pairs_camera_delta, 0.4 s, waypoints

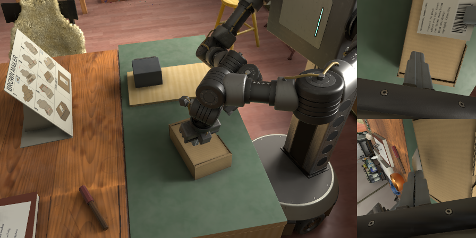R 79 -1 1132, -75 65 15, 53 44 72, 0. L 53 71 1069, -10 47 88, 91 -30 27, 0. Base. Camera 1670, -4 -73 -69

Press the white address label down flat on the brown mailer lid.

R: position x=+3 y=+13 z=+12 grip=+1 | L: position x=-3 y=-11 z=+17 grip=+1 | base forward=+0 left=+0 turn_left=+0.0
